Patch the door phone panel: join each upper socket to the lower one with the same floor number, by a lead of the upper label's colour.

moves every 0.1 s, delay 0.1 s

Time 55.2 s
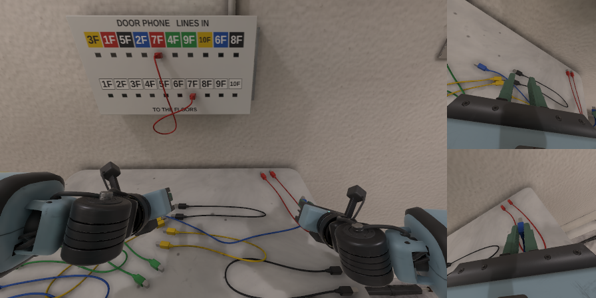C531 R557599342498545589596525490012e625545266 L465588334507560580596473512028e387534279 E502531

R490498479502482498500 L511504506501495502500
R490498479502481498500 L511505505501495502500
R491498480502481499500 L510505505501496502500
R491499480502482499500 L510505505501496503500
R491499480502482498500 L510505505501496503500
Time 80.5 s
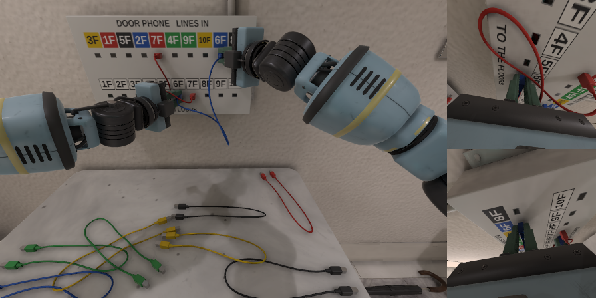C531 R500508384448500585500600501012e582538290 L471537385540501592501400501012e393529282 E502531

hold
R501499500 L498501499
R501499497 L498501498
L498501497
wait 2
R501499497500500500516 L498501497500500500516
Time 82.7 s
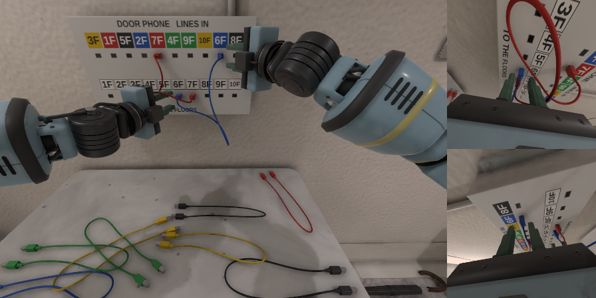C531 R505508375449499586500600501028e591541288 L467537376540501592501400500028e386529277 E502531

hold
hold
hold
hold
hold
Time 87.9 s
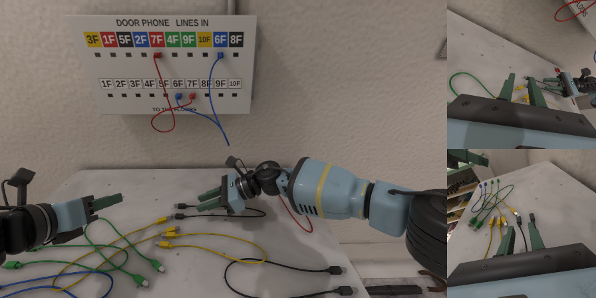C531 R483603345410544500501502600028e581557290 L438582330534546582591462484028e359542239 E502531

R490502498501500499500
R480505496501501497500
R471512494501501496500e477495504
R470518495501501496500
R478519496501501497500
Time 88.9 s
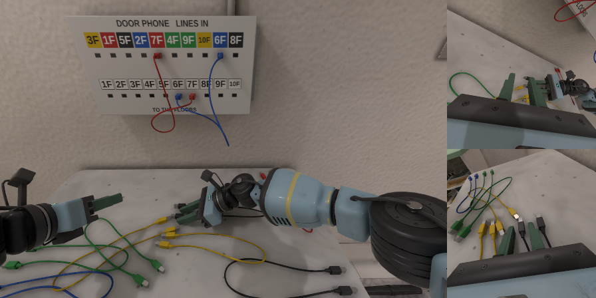C531 R469613343413549503503500600028e569560291 L438582330534546582591462484028e358542240 E502531

hold
hold
R499502500500500500472
hold
hold
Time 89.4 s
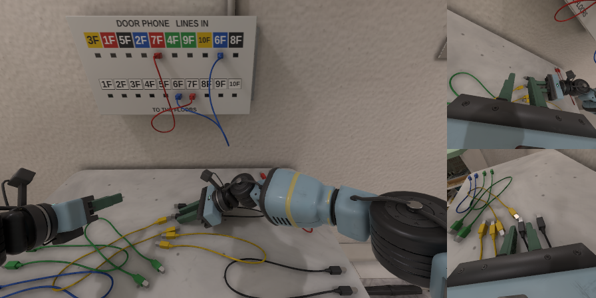C531 R469613343413550503503500600014e569560291 L438582330534546582591462484028e358542240 E502531

hold
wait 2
R502491497500501500500 L503502505499496502500
R505480491501502501500 L507505510498491503500
R511476484503505504500 L511506514498488505500
R516479475504508505500 L513506515497486506500
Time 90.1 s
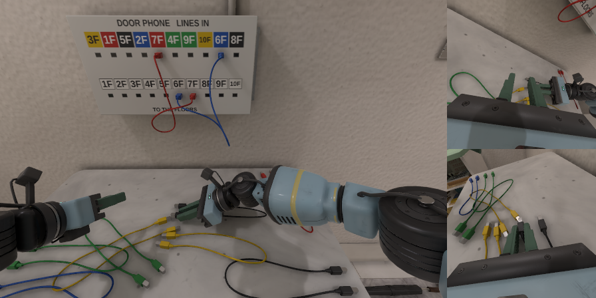C531 R470609341413549505505499600012e573556291 L440583332527548583593464490028e361540245 E502531

R520483469505510506500 L514507516496485506500
R521486465506511507500 L514507518496484506500
R521491462507511507500 L514509519496483506500
R522494462507512506500 L514508519495483506500
R520496466507511505500 L513507516495485505500
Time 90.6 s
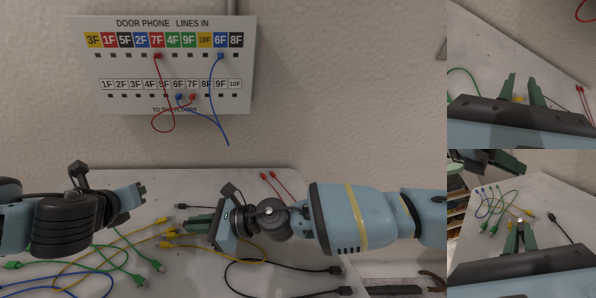C531 R480600324411538526524490597012e596550286 L447587341497555584595475519028e378534271 E502531

R515497472506509504500 L510506512496489504500
R508498483503505503500e512510493 L506504507497493502500
R503500494501502501500 L502501503499497501500
hold
R499500500
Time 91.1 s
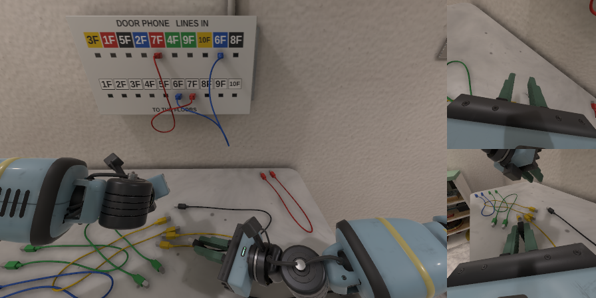C531 R487599312414529541538484591012e605552281 L451590347479559578591483538028e393533282 E502531

hold
B500499501
B500496502
B499492504
L501500500 B498487507
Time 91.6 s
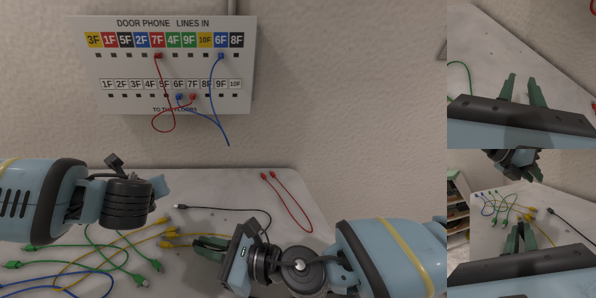C531 R487599312414529541538484591012e605552281 L451590347479559578591483538028e393533282 E502531

B498483509
B497479511
B497475513
B497472515
B497470516
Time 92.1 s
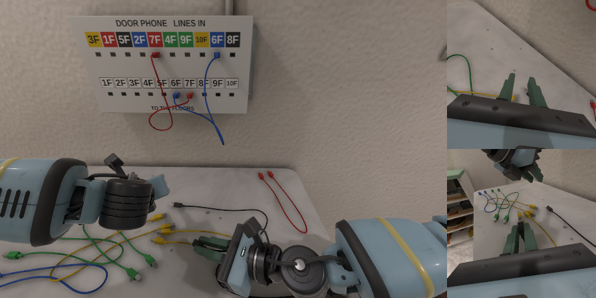C531 R487599312414529541538484591012e605552281 L451590347479559578591483537028e393533282 E502531

B496467517
B496465518
B496464519
B496463519
B495462519
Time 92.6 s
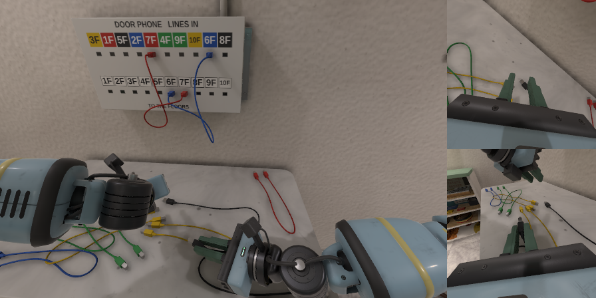C531 R487599312414529541538484591012e605552281 L451590347479559578591483537028e392533282 E502531

B495462520
B496464519
B497465518
B497466518
B496469517
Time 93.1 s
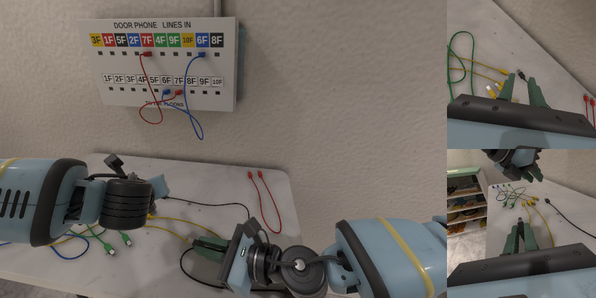C531 R487599312414529541538484591012e605552281 L451590347479559578591483537028e393533282 E502531

B496472515
B497475513
B498478511
B498482509
B498486507
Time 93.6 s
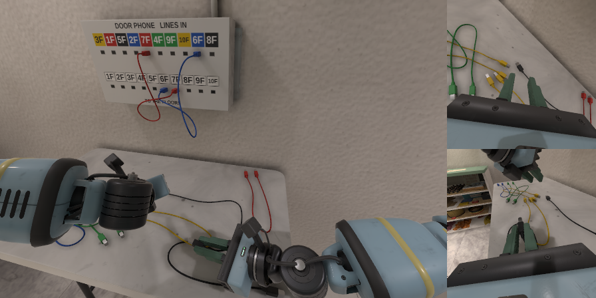C531 R487599312414529541538484591012e605552281 L451590347479559578591483537028e392533282 E502531

B498490505
B499495503
hold
hold
hold
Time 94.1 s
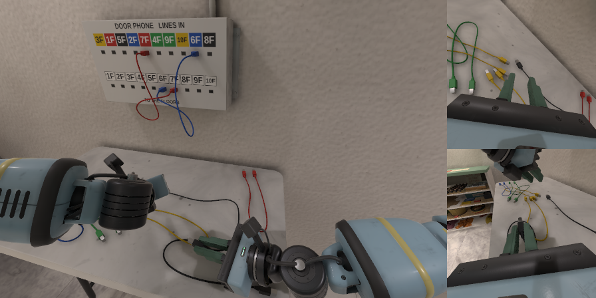C531 R487599312414529541538484591012e604552281 L451590347479559578591483538028e392533282 E502531

hold
R505498494498499499500 L505503504499496501500
R509496487496499497500 L510506509498491503500
R514495482493498496500 L517509512498486504500
R517494479491497496500 L520511513498483505500
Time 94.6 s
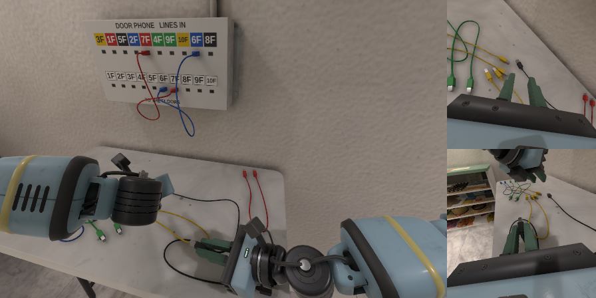C531 R489598310414532539537486592012e606548281 L453591349473560576589485543028e398533286 E502531

R518495480491497497500 L522514510497483506500
R518497481491498497500 L524514507498483507500
R520498481491498497500 L523515504499483507500
R522498481492499498500 L521515502500483506500
R520498484494500498500 L517513501501486505500
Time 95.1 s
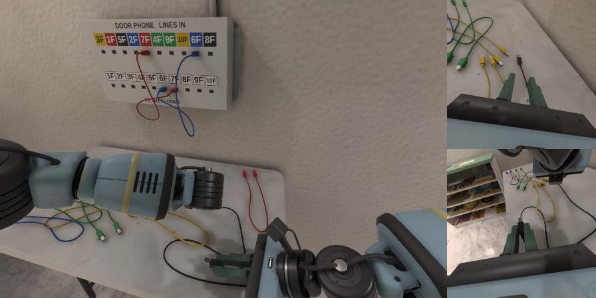C531 R499596299415543529532499595012e614536275 L465599354444557560571497570028e427541296 E502531

R516499487496500498500 L513510500502489504500
R510500492497500499500 L508507500501492503500
R506500495 L505504500500495502500
R503500497499500499500 L502502500
hold
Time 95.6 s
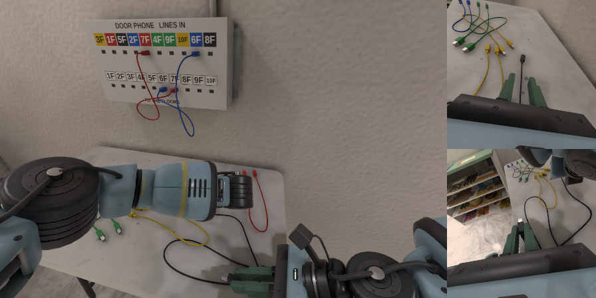C531 R507595292416547526532506594012e620532269 L472604354429552548556500583028e444548297 E502531

R499500501500500500500
hold
hold
hold
hold
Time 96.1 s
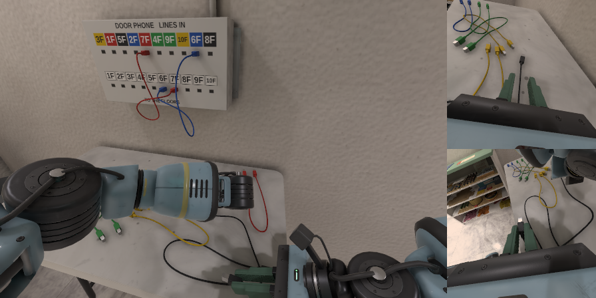C531 R507595292416547526532506594012e619531269 L472604354429552548556500583028e445548297 E502531

hold
hold
hold
L492501506
L483502512501500501500
L474505516e488498501
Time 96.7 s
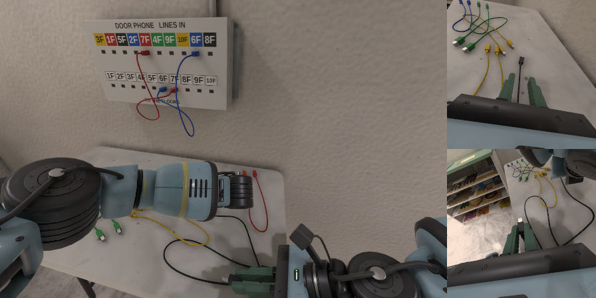C531 R507595292416547526533506594012e619531269 L471604354429552548556500583028e444548297 E502531

L470507518
L470511519
L473516517500500501500
L481517512
L490515507
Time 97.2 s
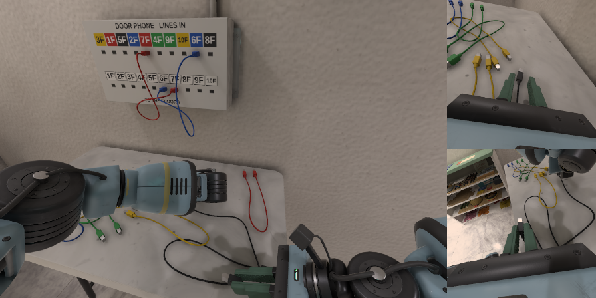C531 R507596292416547526533506594012e619532269 L455609365428550548556500583028e437550297 E502531

L496510504
L498507501
hold
hold
hold
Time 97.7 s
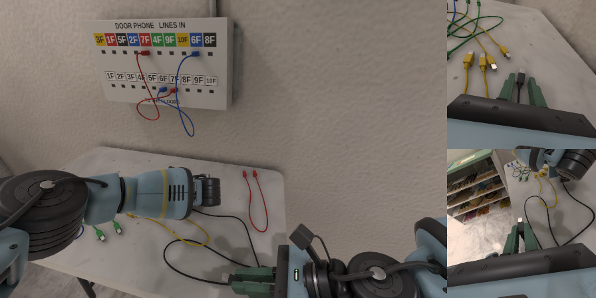C531 R507596292416547526533506594012e619531269 L452614367428550549556500583028e436554297 E502531

L500502499
L500503498
L500504498
R500500500
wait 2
L500503498499500499473
L500502498
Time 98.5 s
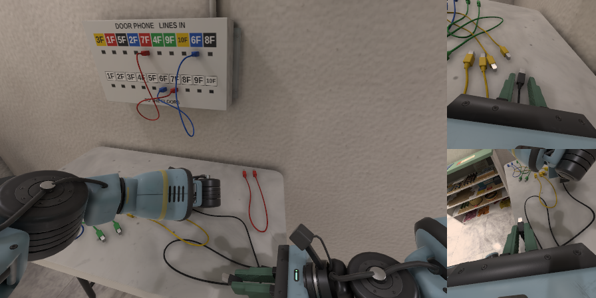C531 R507596292416547526533506594012e619532269 L452614366428549549556500583027e436554297 E502531

L501502500500500499500
hold
hold
hold
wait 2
R498499505498503501500 L503492498500502499500
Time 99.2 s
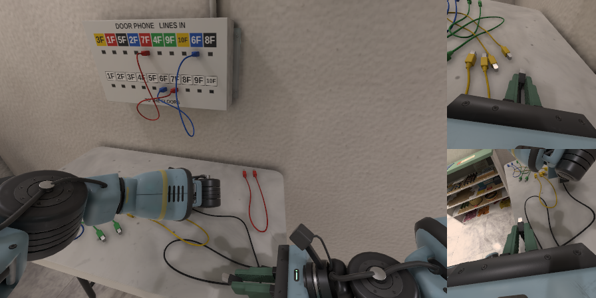C531 R507596292416547526533506594012e619531269 L452614366428549548556500583014e436554297 E502531

R496498511495507503500 L506481496499504499500
R494497515492510505500 L508470492498506500500
R493497518491512506500 L512466487498509500500e485470499
R493496520491513507500 L514465485498510500500
R493496521492513507500 L515465485497511500500
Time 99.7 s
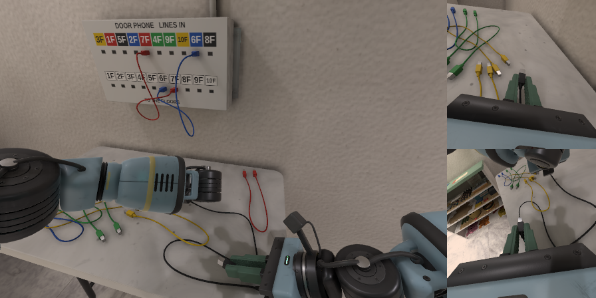C531 R504594300417545534546520586012e618534271 L457601361435551556565501576014e431544297 E502531

R493496521492513508500 L515465484497511500500
R492496520492512509500 L515466484498511500500
R492496520492512509500 L516467484497512500500
R493497520493513509500 L516467483497512500500
R493497520494513509500 L516467483497512500500e491474492
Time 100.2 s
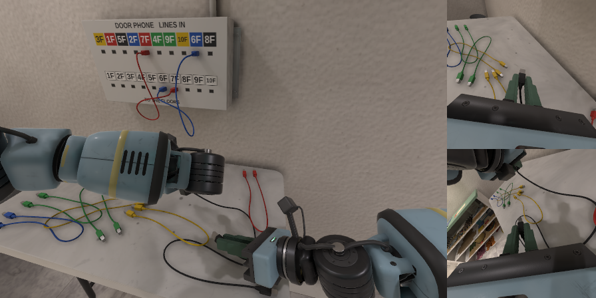C531 R500592311420538547560541569012e615542274 L465582352448554566580505559014e423530294 E502531

R493496520494512510500 L516467483497513501500
R492496520495512510500 L517467483498513501500
R492497521495513510500 L517467482498512501500
R492496521495513511500 L516467483497512501500
R493496520496512511500 L516468483497513501500
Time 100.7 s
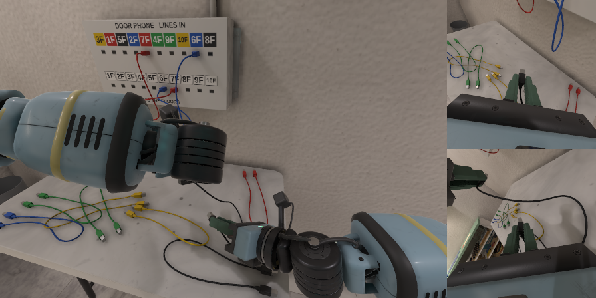C531 R496590321426531560564558550012e610554277 L473566344463557573591508540014e419518290 E502531

R494497517497510509500 L514473485497511501500
R495498513498508507500 L511479489498508501500
R497499507499504504500 L506488494499505500500
hold
hold
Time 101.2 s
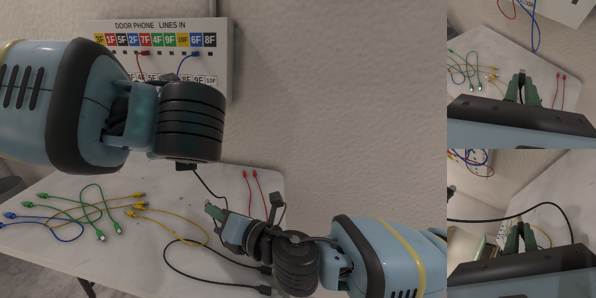C531 R493588329432523570562570536012e605563279 L480553337475560577597511523014e417511286 E502531

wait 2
B501500501
B508497511
B520492527
B530489540
B531489541
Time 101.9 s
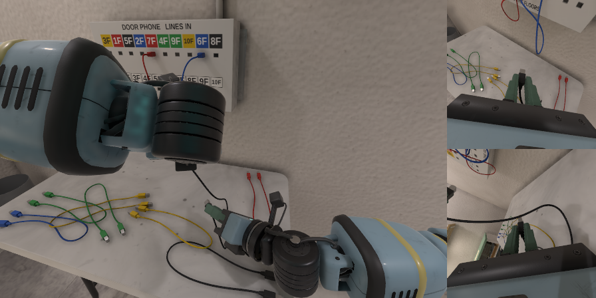C531 R493588330432523570562570537012e606563280 L480552337475559577597511523014e417511287 E502531

B521492528
hold
hold
L500498497
hold
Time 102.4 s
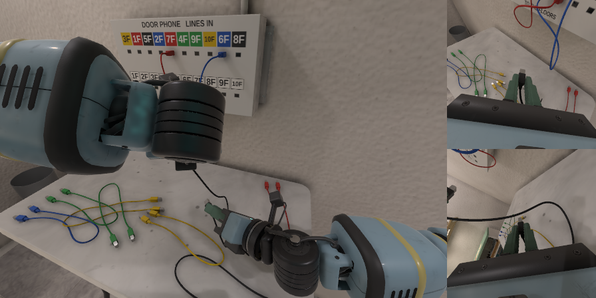C531 R493588329432523570562570537012e605563279 L480553337475559577597511523014e417511286 E502531

hold
hold
hold
hold
hold
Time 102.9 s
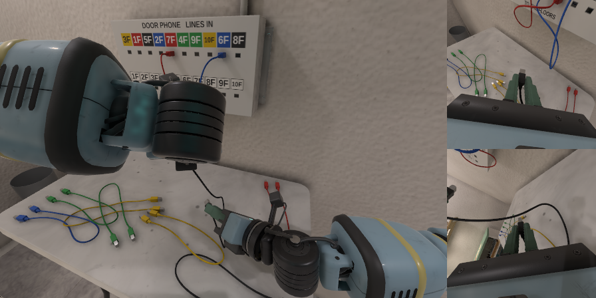C531 R493588329432523570562570536012e605563279 L480553337475559577597511523014e417511286 E502531

R500500501 L501499500
R500499508500503504500 L504492499499503499500
R500497516499506508500 L508483498498506498500
R498495524498509511500 L511476498496509497500
R497494531498511513500 L514470498496511497500
R496495535498512513500 L514468501497511496500
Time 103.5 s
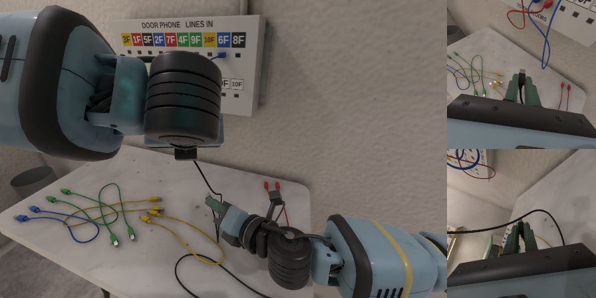C531 R493587336436518575557577530012e603568279 L483546336483563576599509514014e415509285 E502531

R494495536497512513500 L513467504498511496500e495498497
R492494537497512514500 L511468507499511495500e495505501
R492495537497512514500 L510469511500511494500
R492495533497512513500e468511506 L508470515501511493500
R492495527497512513500 L507470516503510493500
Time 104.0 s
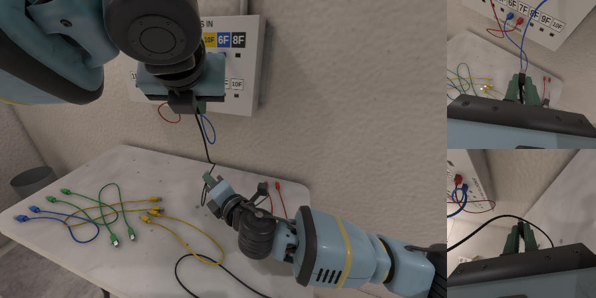C531 R489584356451508587540590515012e589579282 L490529339504566575600501493014e413509284 E502531

R493495520497512514500 L507467515504510494500
R495496514497512514500 L508465512505510496500
R497496507498512514500 L509464507506509499500
R497495503498512514500 L510464505508507500500
R499489508499511513500 L511466507509506501500e512497503
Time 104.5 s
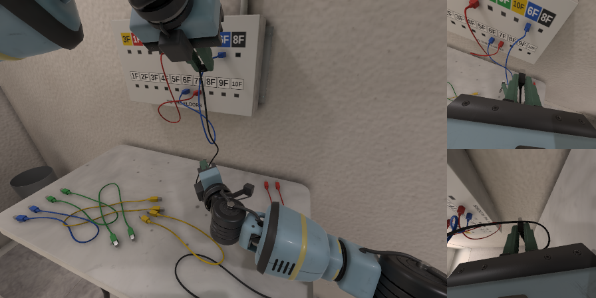C531 R486582366470502595517599503012e573585282 L494510346524559577597494474014e413507283 E502531

R501481514499510512500 L513470512509506502500
R503469520499506507500 L514487521506504502500
R503458521500502503500 L514502528503502501500
R503451517e498470514 L513512531502501500500
R502449511e499468513 L512515531
